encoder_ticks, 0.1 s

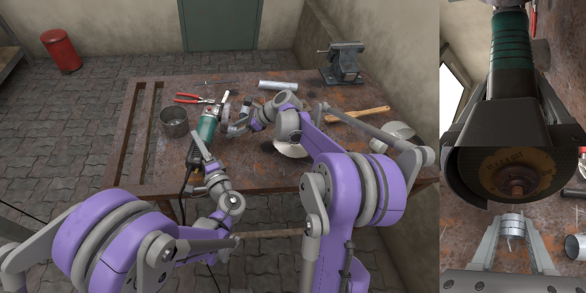R joints 6 31 115 45 75 95, 580 -84 15, 23 66 -72, 94 -34 -2, 35. L joints -36 24 153 -99 59 6, 476 41 97, 93 37 0, -1 3 -100, 59. Torso joints 279. Camera 33 -5 665, 59 -4 -80, -7 -100 0
2121,2406,3355,2563,2906,3128,35,1638,2318,3790,920,2714,2117,59,279

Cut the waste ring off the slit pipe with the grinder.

2120,2409,3359,2563,2905,3127,0,1638,2319,3792,910,2715,2135,50,280
